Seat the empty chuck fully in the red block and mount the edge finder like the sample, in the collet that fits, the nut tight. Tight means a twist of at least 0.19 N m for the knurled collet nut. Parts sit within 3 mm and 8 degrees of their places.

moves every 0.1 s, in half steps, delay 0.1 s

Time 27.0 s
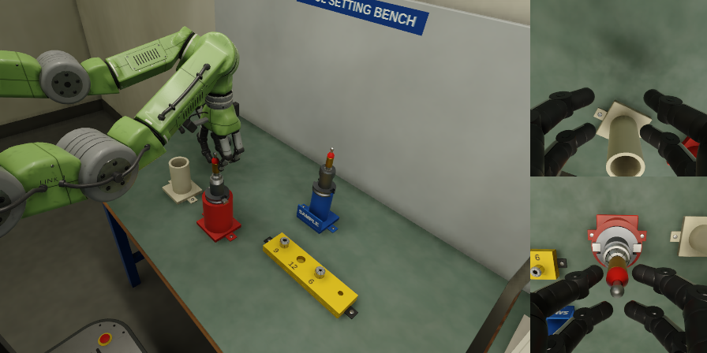C538 R478623419500600501429499570026t519478647i518521647m482515645r482485645e436584358 L450639479500600499594500465042t518529647i518471646m482471647r482529646e389581432

Rm500505501r500495501
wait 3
Rm500501500
R500500497
R500502497
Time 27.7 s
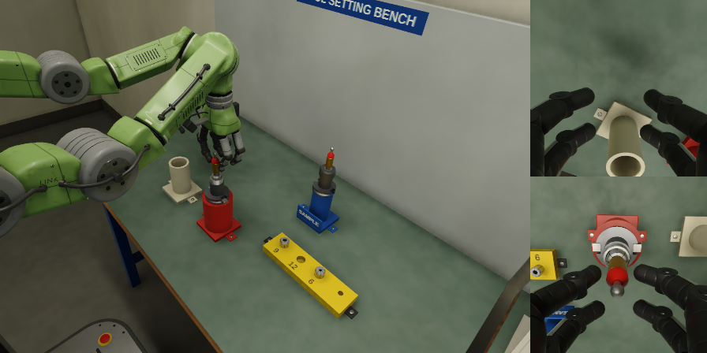C538 R478623419500600501429499570028t519478647i518521647m482521646r482479647e436584358 L450639479500600499594500465042t518529647i518471646m482471647r482529646e389581432

hold
R500498497
hold
hold
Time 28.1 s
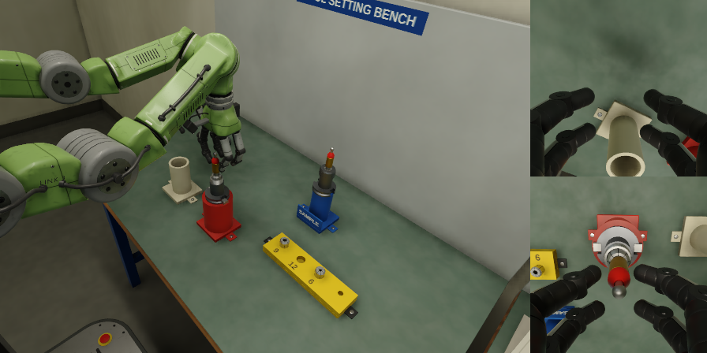C538 R479624419500600501429499570028t519478647i518521647m482522646r482479647e436585358 L450639479500600499594500465042t518529647i518471646m482471647r482529646e389581432

R498480499 L496506502500486500500
R498458499 L494514508500472500500
R498444499 L493516510501468498500
R501442496 L492516509501466498500
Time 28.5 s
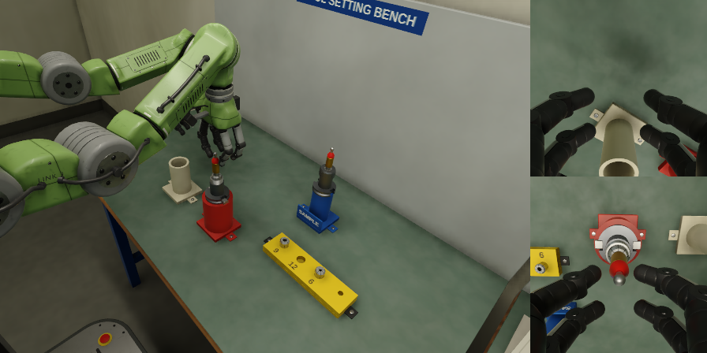C538 R479618419500600501429499570028t519478647i518521647m482522646r482479647e437582358 L450641480500600499597500478042t518529647i518471646m482471647r482529646e389582433

R518452478 L493516510500466500500
R536468459 L494516508500468500500
R554488440 L495516507500468500500
R564504425 L494516508502468501500
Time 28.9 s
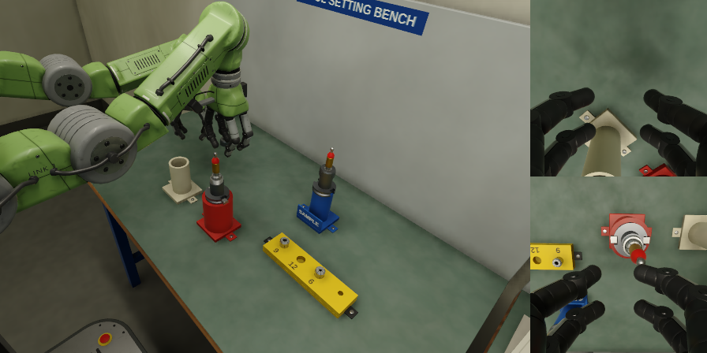C538 R484609413500600501429499570028t519478647i518521647m482522646r482479647e438574357 L449645482500600499600500503042t518529647i518471646m482471647r482529646e389584434

R562522419 L494516508503468500500
R553538417 L493518507501468498500
R543550418e500516466 L492516509500468500500e499506504
R534556419498500499500e494518467 L493516510500466500500e501506508
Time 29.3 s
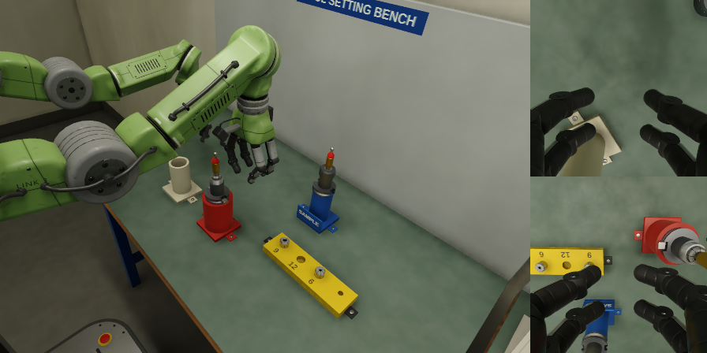C538 R498615396500600501429499570028t519478647i518521647m482522646r482479647e441577350 L448649484500600499596500528042t518529647i518471646m482471647r482529646e388586435

R532556420 L493516510500466500500
R533558418 L493518507500468500500
R529556416 L494516508501468498500
R524554412 L494518508501468498500
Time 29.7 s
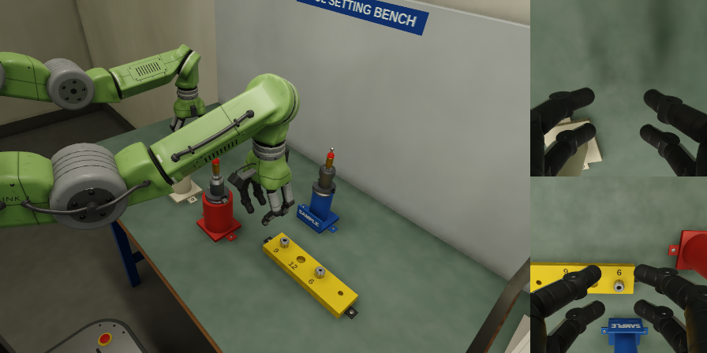C538 R506628378499600501429499570028t519478647i518521647m482522646r482479647e440582343 L447653487500600499586501551042t518529647i518471646m482471647r482529646e388587436

R517550409498500499500 L493516510500468500500
R511548408 L493516507500468500500
R505544406 L493516507501468498500
R500542402 L494518508501468498500
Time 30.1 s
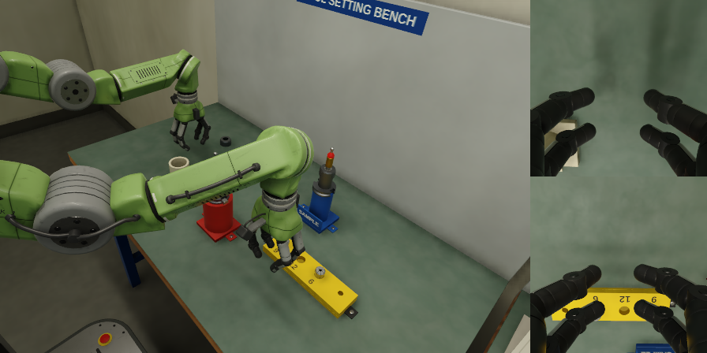C538 R510640358499600501429499570028t519478647i518521647m482522646r482479647e437588336 L446657489500600499570500571042t518529647i518471646m482471647r482529646e388588437

R495538402 L494518508500466500500
R491534401 L493518507500466500500
R489532404 L494518508502468501500
R487530410 L494518505502468501500
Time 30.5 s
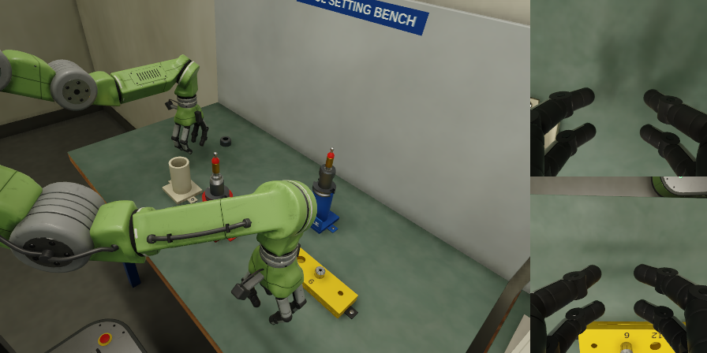C538 R510648336500600501429499570028t519478647i518521647m482522646r482479647e433591331 L445662491500600500550500587042t518529647i518471646m482471647r482529646e388589438

R490522430 L495518504501468498500
R493514454 L495516504501472498500
R496506478 L496510502500484500500
R497500493
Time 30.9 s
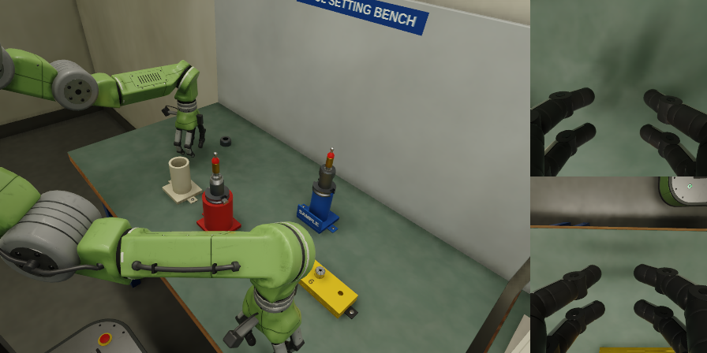C538 R508653322500600501429499570028t519478647i518521647m482522646r482479647e431593329 L444666492500600500530500595042t518529647i518471646m482471647r482529646e389589439

R498498499
hold
hold
B506500500
B517501500
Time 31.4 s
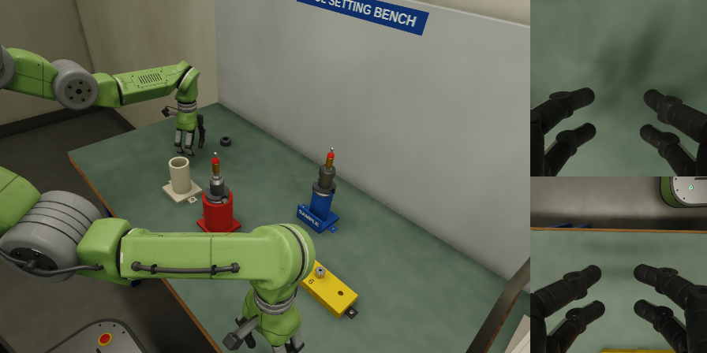C538 R508653322500600501429499570028t519478647i518521647m482522646r482479647e431593328 L444666492500600500529500596042t518529647i518471646m482471647r482529646e389589439

B528502500
B537502500
B543502500
B547502500
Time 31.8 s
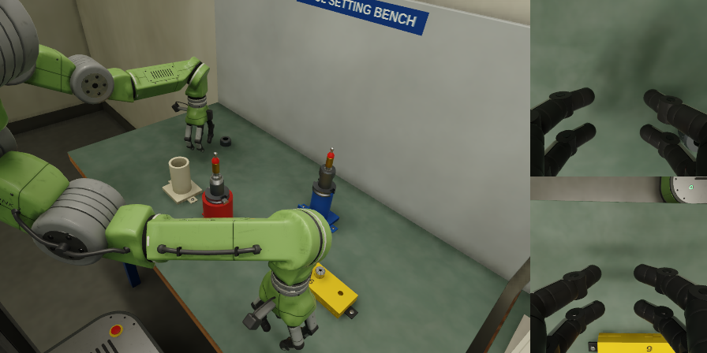C538 R517653332500600501429500570028t519478647i518521647m482522646r482479647e439593337 L453665501500600501529499596042t518529647i518471646m482471647r482529646e396589448

B547502500
B543502500
B536502500
B527502500
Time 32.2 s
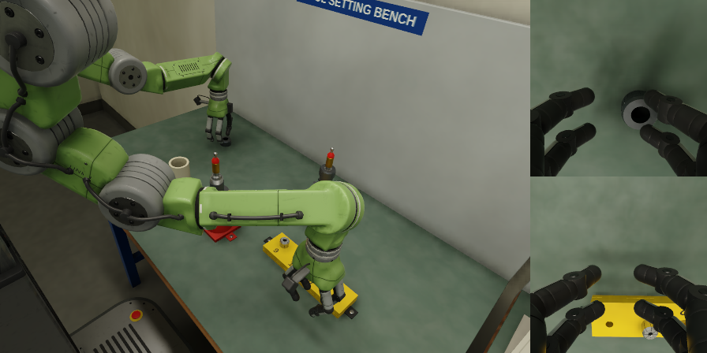C538 R531653348500600500429500570028t519478647i518521647m482522646r482479647e452593352 L467667517500600500529500596042t518529647i518471646m482471647r482529646e410589463

B516501500
hold
hold
hold
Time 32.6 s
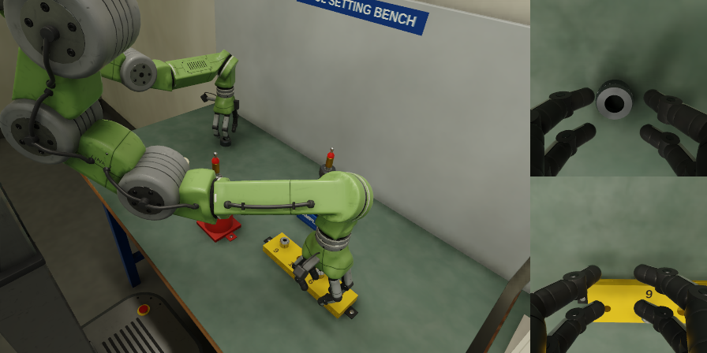C538 R534653352500600500429500570028t519478647i518521647m482522646r482479647e457593358 L471666521500600500529500596042t518529647i518471646m482471647r482529646e414589468

hold
hold
hold
hold
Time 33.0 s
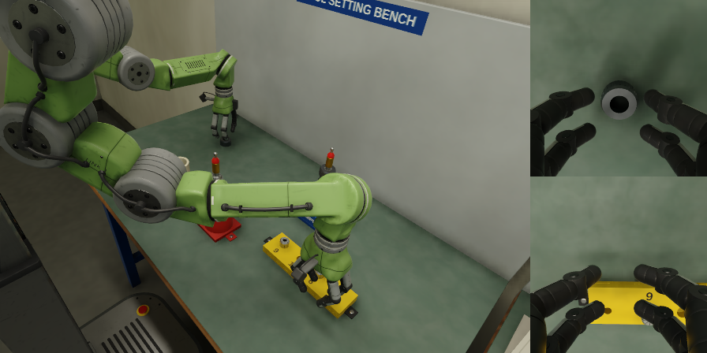C538 R534653351500600501429499570028t519478647i518521647m482522646r482479647e457593358 L470666521500600500529500596042t518529647i518471646m482471647r482529646e415589469

hold
hold
hold
L495516497
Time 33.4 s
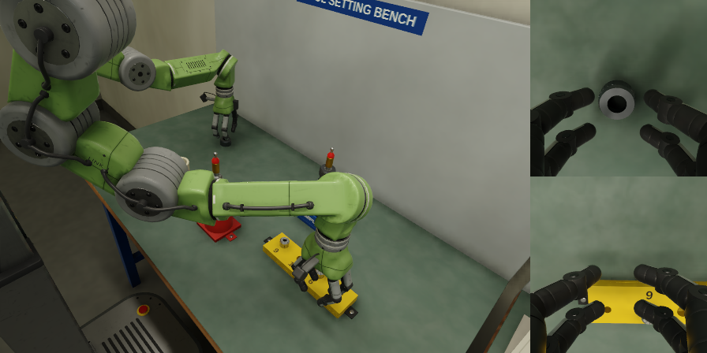C538 R534653351500600501429500570028t519478647i518521647m482522646r482479647e457593358 L470666521500600500529500596042t518529647i518471646m482471647r482529646e415589469

L498534496
L500538497
L498530499
L497516498
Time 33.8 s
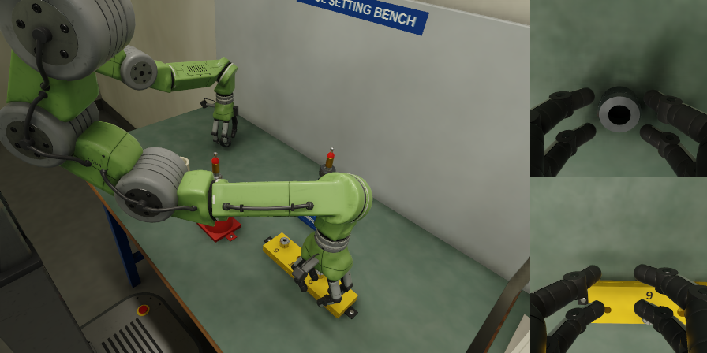C538 R534653351500600500429500570028t519478647i518521647m482522646r482479647e457593358 L470673520500600500529500596042t518529647i518471646m482471647r482529646e416589469

hold
hold
L496498499t500497500i500502500m500503500r500497500
L497500500t500492500i500508500m500508500r500492500
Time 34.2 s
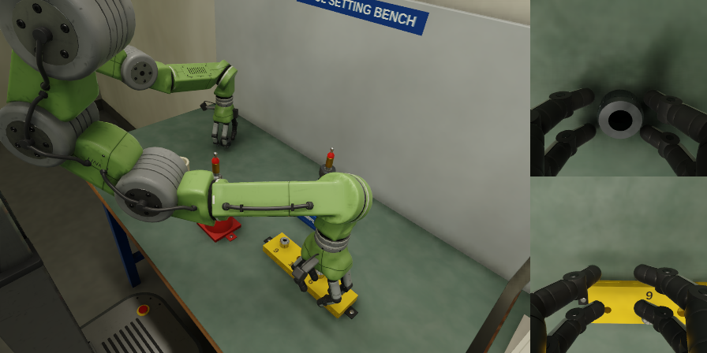C538 R534653351500600501429500570028t519478647i518521647m482522646r482479647e457593358 L470674520500600500529500596042t518529647i518471646m482471647r482529646e416589470

Lt500489500i500511500m500511500r500489500
L498500499t500493498i500510497m500510497r500490497
Lt500499500i500501500m500501500r500499500
Lt500497499i500503499m500505499r500496499
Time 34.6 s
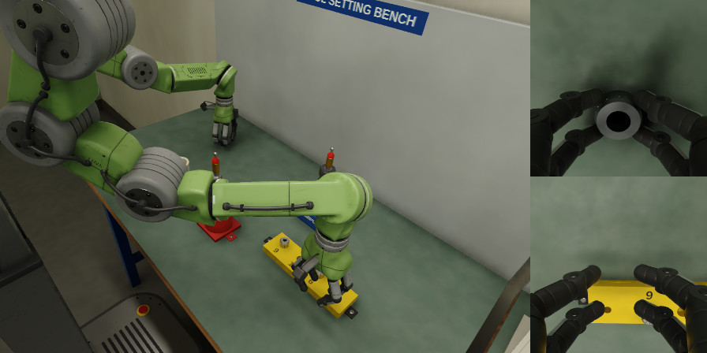C538 R534653351500600500429500570028t519478647i518521647m482522646r482479647e457593358 L470674520500600500529500596024t518520646i518480645m482479646r482521646e416589470

Lt500486496i500517495m500519494r500481494
Lt500476490i500531486m500533485r500467485
Lt500474487i500535481m500537480r500463480
Lt500480490i500529486m500531484r500468484
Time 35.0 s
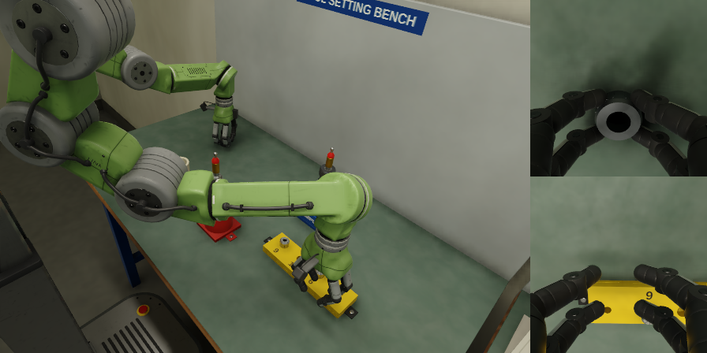C538 R534653351500600501429500570028t519478647i518521647m482522646r482479647e457593358 L470674520500600500529500596018t519516645i518483645m482481646r482519646e416589470

Lt499488495i500519492m500522491r500478491
Lt499492497i500515494m500518493r500482493
Li500514495m500516494r500483494
Lt499492497r500484494
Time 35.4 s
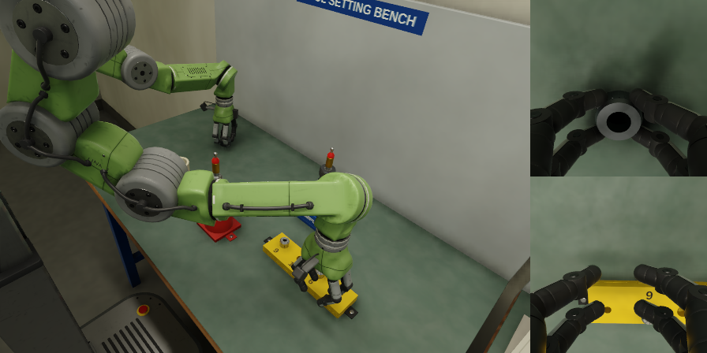C538 R534653351500600501429500570028t519478647i518521647m482522646r482479647e457593358 L470674520500600500529500596018t520517645i518482645m482481646r482519646e416589470

Li500513496
Lt499492497i500512496m500515494
hold
L498494499t499493497m501514495
L497476493500494500500r501484494
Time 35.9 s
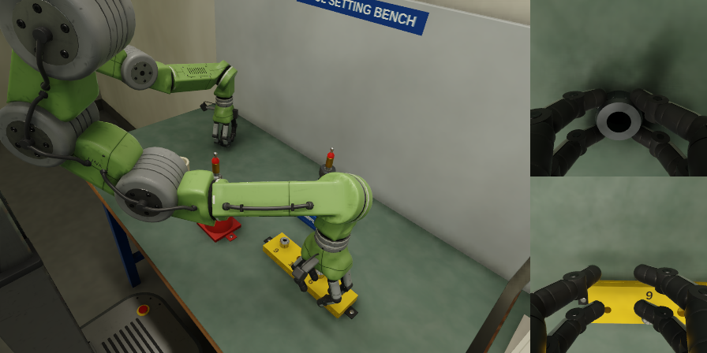C538 R534653351500600501429500570028t519478647i518521647m482522646r482479647e457593358 L470674520500600500529500596019t519517646i518482645m482481646r482519646e416589470

L499454484500488500500
L497436462500478500500t499492497m501516494r501483493
L499424438500470500500t499490496i501515494m501518493r501481492
L500424422500466500500t499488496i501518493m501521492r501478491
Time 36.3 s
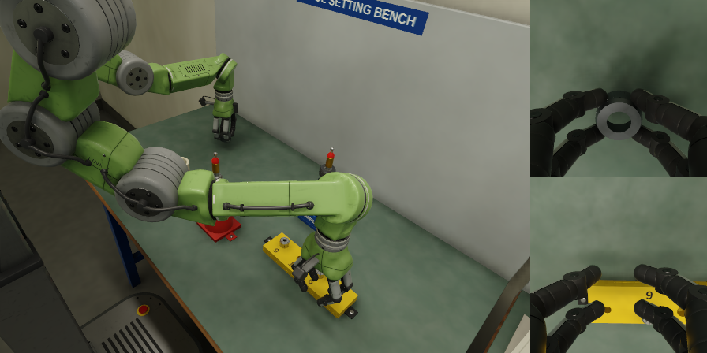C538 R534653352500600500429500570028t519478647i518521647m482522646r482479647e457593358 L470666516500600500520500598019t519517645i518482645m482481646r482519646e413592465

L502428416499464502500i501519493m501522491r501477491
L503432415497462500500i501519493m501522491r501477491
L503434415497462500500t499488495i501518493m501521491r501479491
L502436413497464500500t499489496i501517494m501520492r501479492
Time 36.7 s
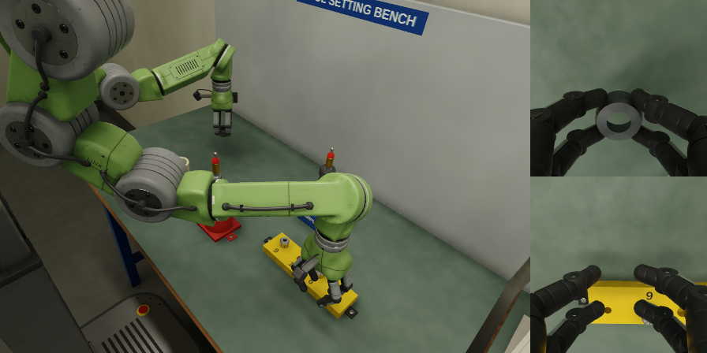C538 R534653351500600501429499570028t519478647i518521647m482522646r482479647e457593358 L471650499501600501493499600018t519517646i518483645m482481646r482519646e408596454

L501438411499464502500t499490496i501516494m501519493r501480493
L502438409498464503500i501515494m501518493r501481493
L504440407496464502500i501515494m501518493r501481493
L502442406497464500500t499491496i501514494m501517493r501482493
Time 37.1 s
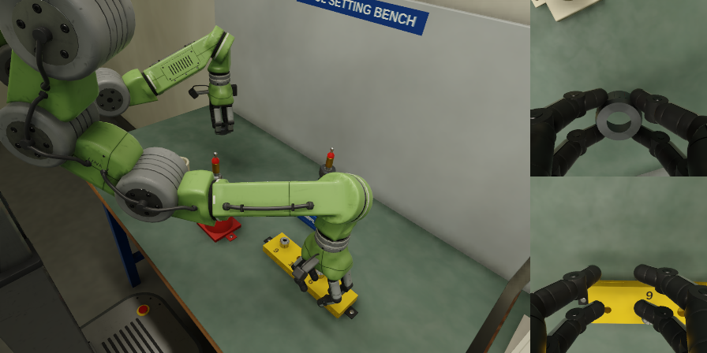C538 R534653351500600500429499570028t519478647i518521647m482522646r482479647e457593358 L472636479501600501466499594018t519517646i518483646m482481646r482519646e405595445

L502444406499464502500i501514494m501517493r501482493
L502444406499464502500i501514495m501517494r501482493
L502446406497462500500t499490496i501515494m501519492r501481492
L500448405497462500500t499489496i501516494m501520492r501479491
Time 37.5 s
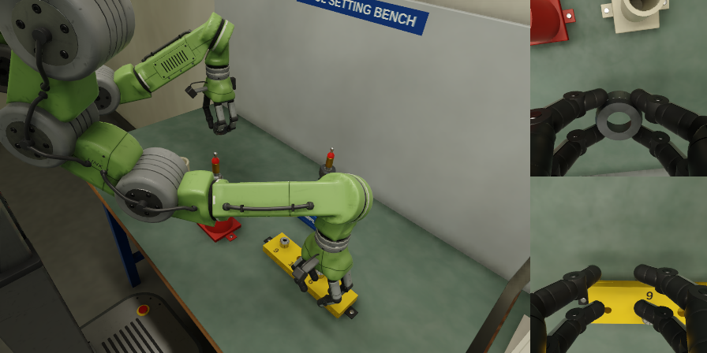C538 R534653351500600500429499570028t519478647i518521647m482522646r482479647e457593358 L473623459501600501441499581018t519517646i518483645m482481646r482519646e404589438

L500450402497464500500i501517494m501521492r501478491
L501452401497464500500i501517494m501520492r501479492
L501456401499464502500i501517494m501520492r501479492
L502464399499464502500i501516494m501520492r501479492
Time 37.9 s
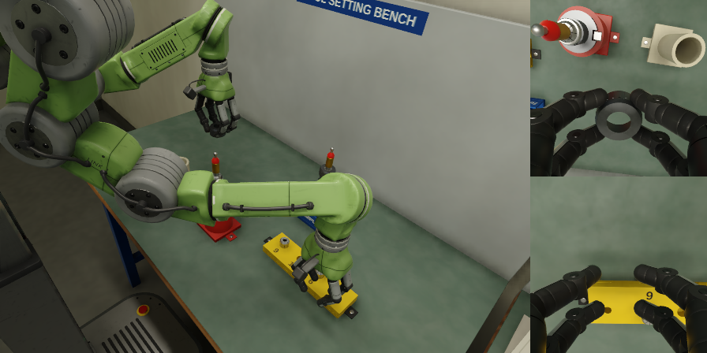C538 R534653351500600501429499570028t519478647i518521647m482522646r482479647e457593358 L474613438501600500421500561018t519517646i518483645m482481646r482519646e402578431

L501476403498466499500i501516494m501520492r501480492
L500496430498474499500i501516494m501519492r501480492
L499514460498484499500i501516494m501519492r501480492
L497514483498492499500t499490496i501516494m501519492r501480492
